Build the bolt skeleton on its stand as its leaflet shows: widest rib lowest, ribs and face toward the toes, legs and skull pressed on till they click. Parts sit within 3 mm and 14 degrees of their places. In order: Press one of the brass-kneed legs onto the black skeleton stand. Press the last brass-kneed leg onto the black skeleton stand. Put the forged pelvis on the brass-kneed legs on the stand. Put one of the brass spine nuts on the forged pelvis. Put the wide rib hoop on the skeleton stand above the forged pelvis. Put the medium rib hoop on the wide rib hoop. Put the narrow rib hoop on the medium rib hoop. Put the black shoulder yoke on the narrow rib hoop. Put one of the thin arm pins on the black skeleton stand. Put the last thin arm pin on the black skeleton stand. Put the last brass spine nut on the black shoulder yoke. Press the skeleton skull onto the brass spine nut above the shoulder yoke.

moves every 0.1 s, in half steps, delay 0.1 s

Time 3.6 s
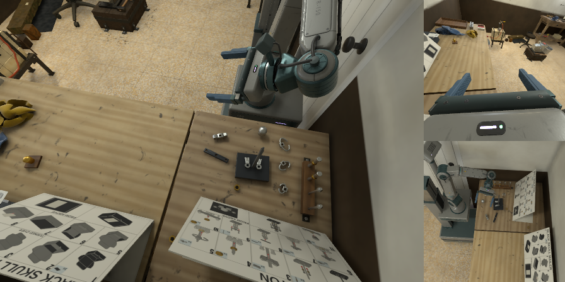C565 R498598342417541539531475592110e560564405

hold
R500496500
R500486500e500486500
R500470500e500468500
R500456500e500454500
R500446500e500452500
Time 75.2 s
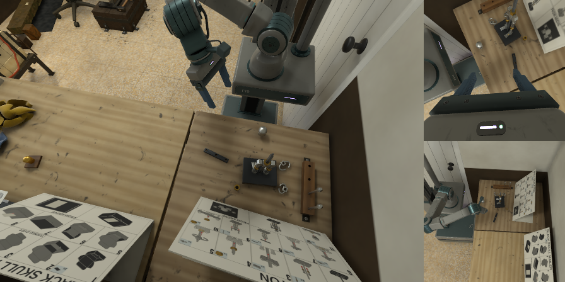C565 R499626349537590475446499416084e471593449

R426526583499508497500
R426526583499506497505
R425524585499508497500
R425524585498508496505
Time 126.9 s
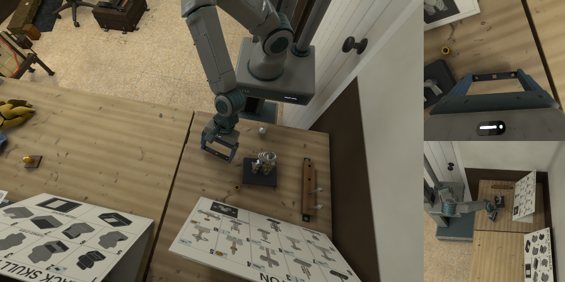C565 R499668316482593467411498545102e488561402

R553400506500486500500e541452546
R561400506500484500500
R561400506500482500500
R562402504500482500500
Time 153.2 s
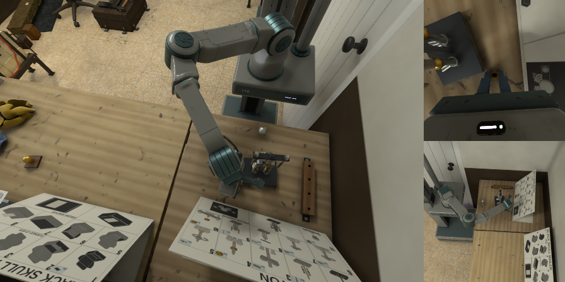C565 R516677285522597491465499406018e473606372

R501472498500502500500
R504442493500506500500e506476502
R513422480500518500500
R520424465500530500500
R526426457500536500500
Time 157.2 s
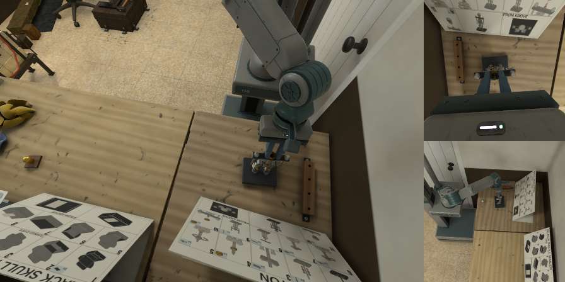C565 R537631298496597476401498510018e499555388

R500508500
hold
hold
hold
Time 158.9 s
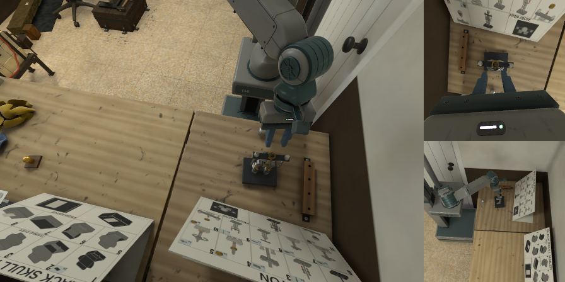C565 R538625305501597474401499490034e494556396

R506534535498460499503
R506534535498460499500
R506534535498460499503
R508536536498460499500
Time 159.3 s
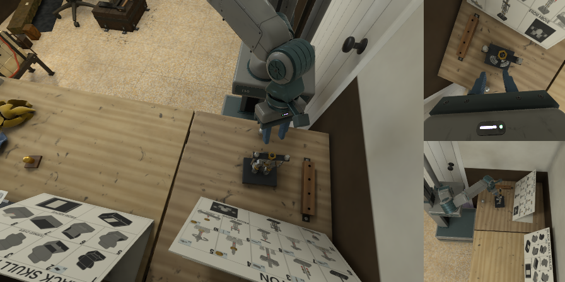C565 R539632312509596474407499462040e486563400

R508536536498460499503
R506536535498460499500
R506534535497460498500
R505534537498460496500
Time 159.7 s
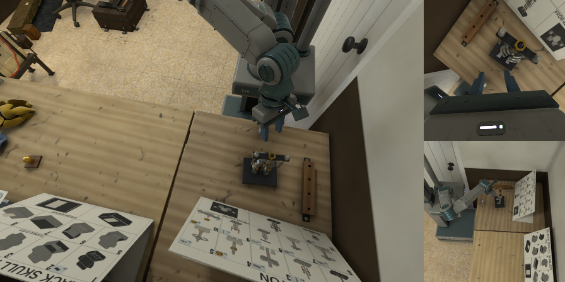C565 R541639319517596476421498438043e478572403

R505534537499460497500
R506534538499460497500
R508534536498462499503
R506534538499462497500
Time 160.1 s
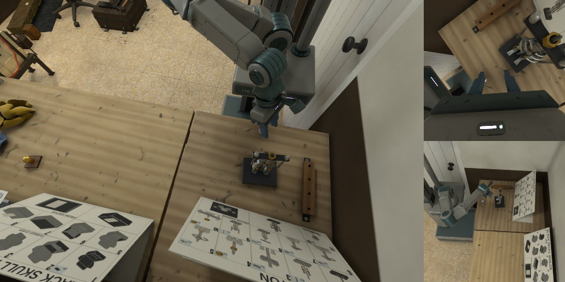C565 R542646327524595481441499419046e471582405

R506534538499460497500e472556503
R505536537499460497500e472558503
R505536537498460499500e476554504
R505540537498462499500
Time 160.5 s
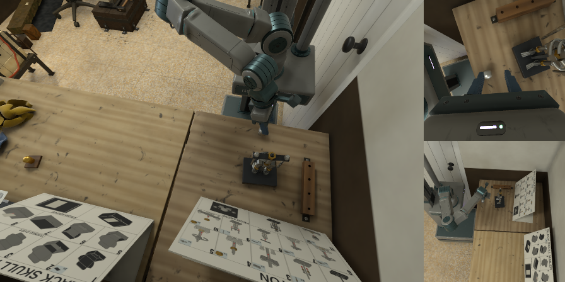C565 R543653334530595488466499406046e466592406

R505546537499464497500
R504552527501474498500
R502550516501484498500
R501532506500492500500
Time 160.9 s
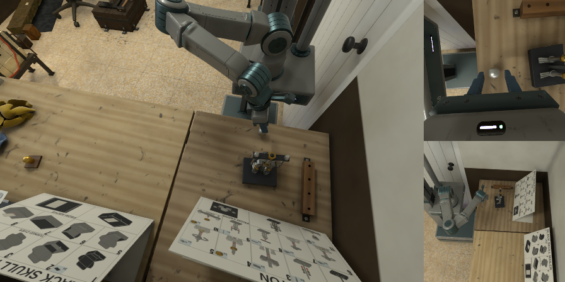C565 R544663339533594494484499401046e463601406

hold
hold
hold
hold
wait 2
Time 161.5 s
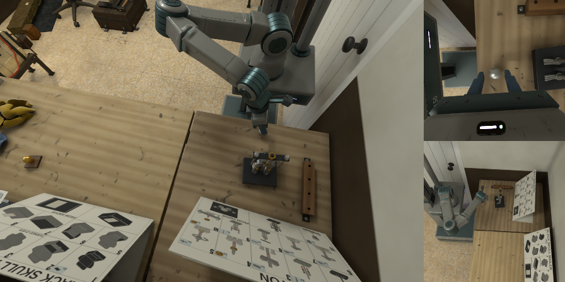C565 R544664340533594494486499401046e463602405

R500518500
R500536500500502500500
R502544501
R502540501e497522491
R501526498
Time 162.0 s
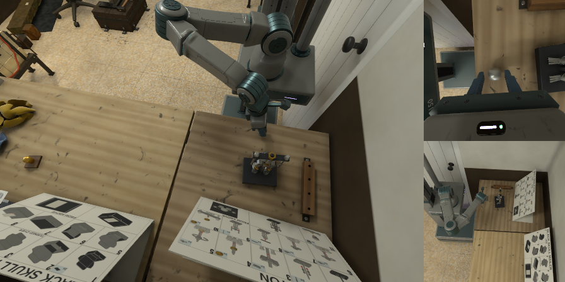C565 R544671340533594494485499401046e463605404

hold
hold
hold
R499500502500500500460
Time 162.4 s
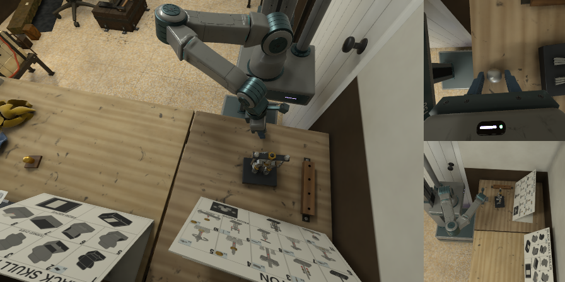C565 R544673339533594494485499401046e462606404

R499500502500500500460
R500500500500500500462
hold
hold
hold
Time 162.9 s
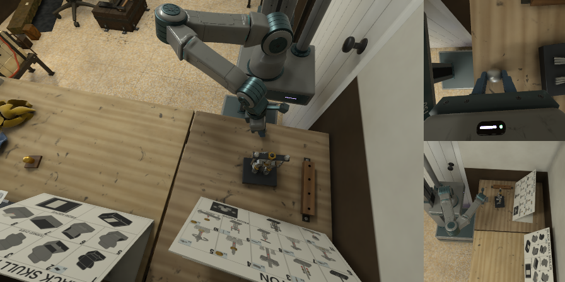C565 R544673340533594494485499401033e462606404

R501470498500504500500
R500444493500508500500
R497428483500520500500
R496434473500532500500e512456508
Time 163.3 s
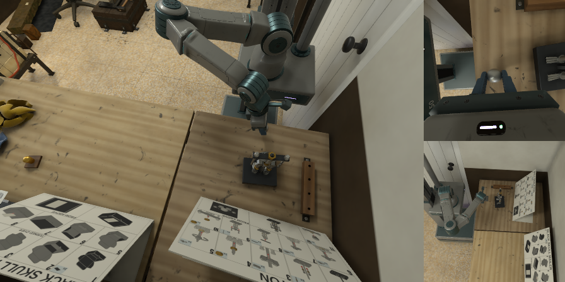C565 R544664338532594492479499402033e464600405

R497438467500540500500
R496444466500540500500
R496446466500540500500
R495448468500542500500
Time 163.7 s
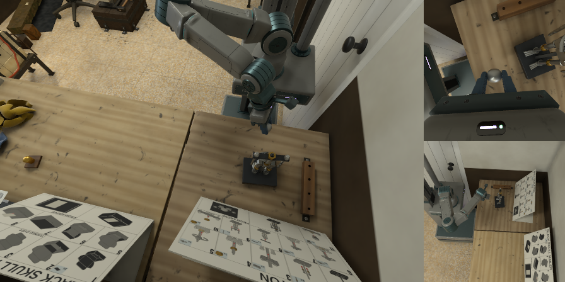C565 R543653332529594484453499412033e467590406

R496448466500542500500
R496448466498540499500
R494448465498540499500
R493448467500542500500e531452501
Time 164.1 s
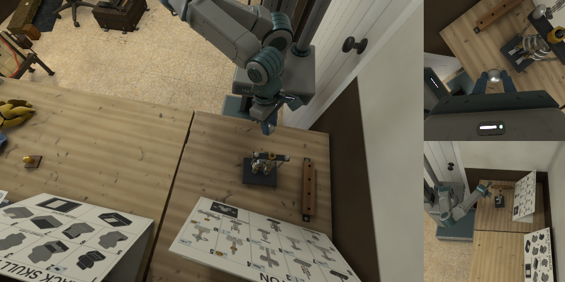C565 R542643325523594476430499429033e473579407

R494448465500542500500e533450497
R494450462500540500500
R494452462500540500500
R493456460500540500500
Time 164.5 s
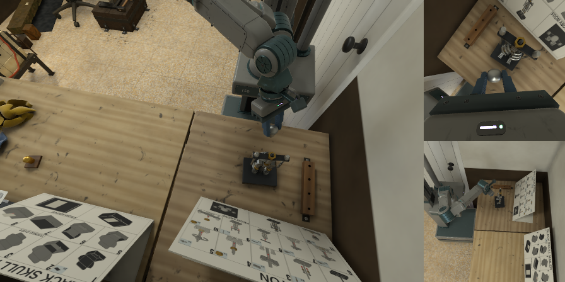C565 R540633318515594470412499452033e480569406

R492458457499540502500
R491458456499542502500
R492460454500542500500
R492460454498540499500
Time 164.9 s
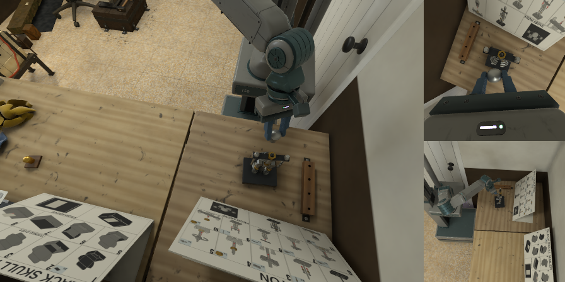C565 R539624309506594467402499479033e489559402

R491462451498540499500
R492466454499540502500
R494486462499532502500
R496506473500522500500
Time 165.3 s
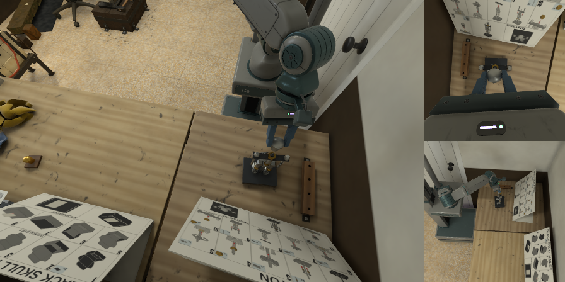C565 R537618300497594466400498505033e499552397

R496512488500512500500
hold
hold
hold
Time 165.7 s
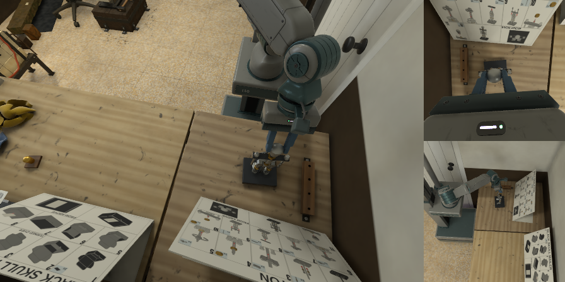C565 R537620298495594466401498510033e500551396

hold
hold
R500498500
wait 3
R500506500
R502512501
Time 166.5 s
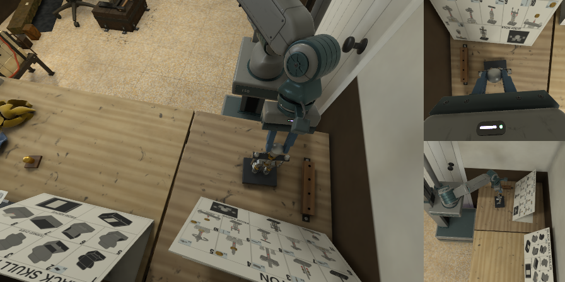C565 R537620298495594466401498510033e500551395

R502514501
R500512500
hold
R500502500
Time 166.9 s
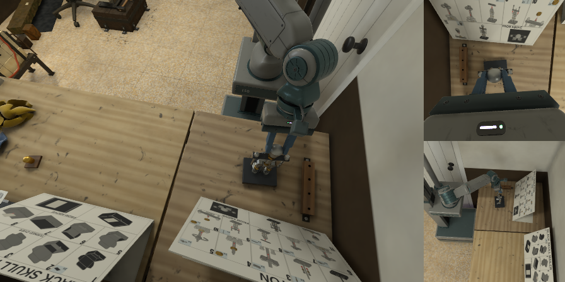C565 R537623298495594466401498510033e500552395

hold
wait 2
R500504500
R500510500
R500514500
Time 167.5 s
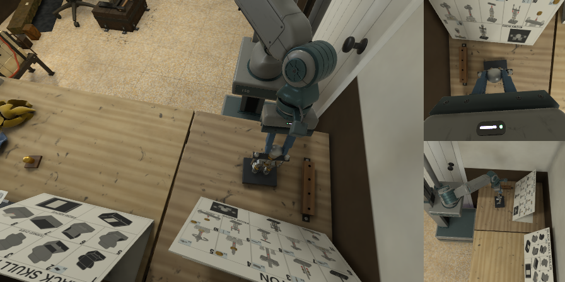C565 R537624298495594466401498510033e500552395

R500512500
R500512500
R500510500
hold
hold
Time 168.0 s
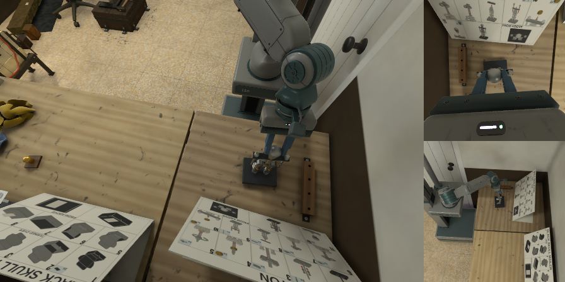C565 R537624298495594466401498510033e500552395

R500504500
R500498500
hold
hold
R500498500500500500515
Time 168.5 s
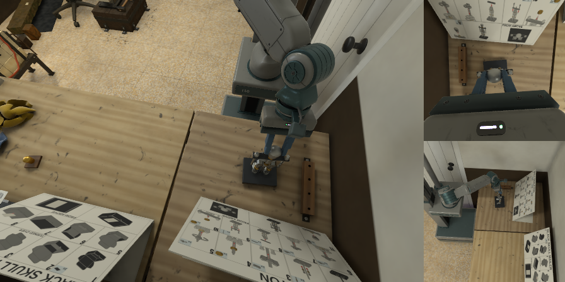C565 R537624298495594466401498510033e500552395

R500498500500500500506
hold
hold
hold
hold
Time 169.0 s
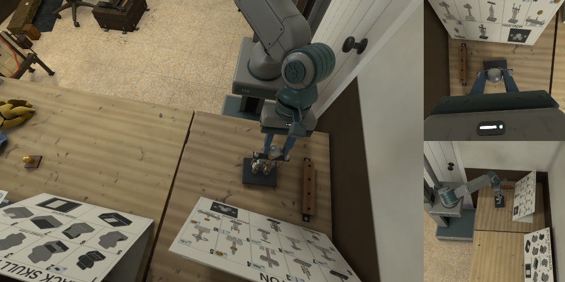C565 R537624298495594466401498510039e500552395

R501478506
R501454513500500500503
R503432521
R503426528500500500512e501492534
R506430542
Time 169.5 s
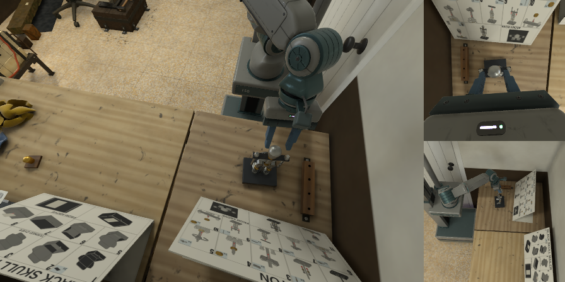C565 R537615301495594466401498510054e501550400

R507438555501500498506
R509454556
R506466542
R504484524
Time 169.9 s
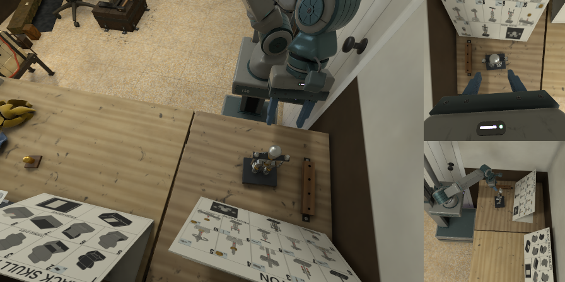C565 R539603311495594466401499510060e500549410

hold
hold
hold
hold
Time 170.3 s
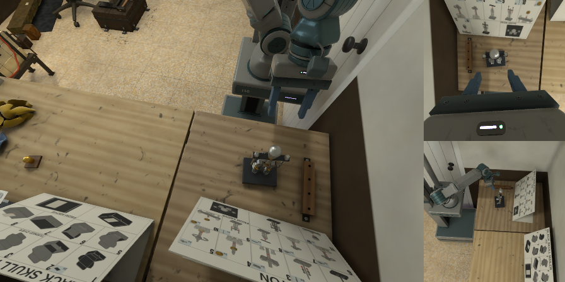C565 R539602313495594466401499510060e500549410

hold
hold
hold
hold
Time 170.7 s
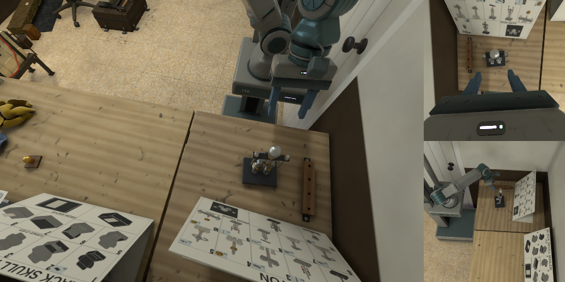C565 R539602313495594466401499510060e500549410

hold
hold
hold
hold
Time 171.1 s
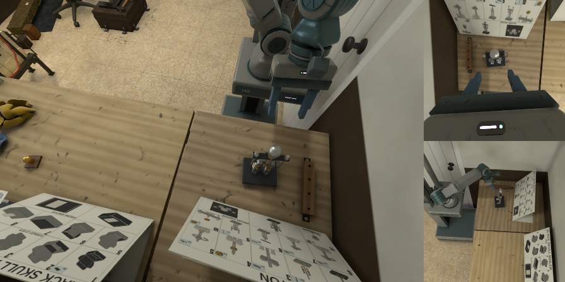C565 R539602313495594466401499510060e500549410

done
